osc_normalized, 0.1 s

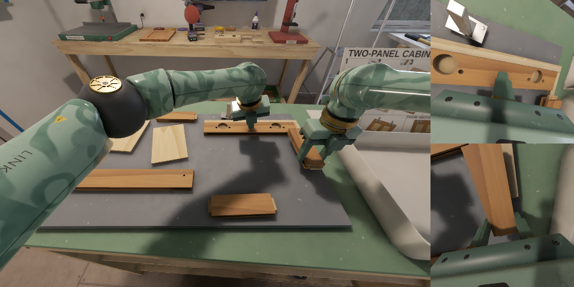R 467 -273 65, 0 0 -100, 1 -100 0, 50. L 626 -128 52, 32 -24 -92, -4 -97 24, 0. Base. Head 0 47. Camera 185 0 417, 69 0 -72, 0 -100 0

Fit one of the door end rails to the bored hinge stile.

[-0.004, 0.009, -0.031, 0.000, 0.000, 0.000, 0.28, 0.000, 0.000, 0.000, 0.000, 0.000, 0.000, 0.99, 0.000, 0.000, 0.000, 0.000, 0.000]
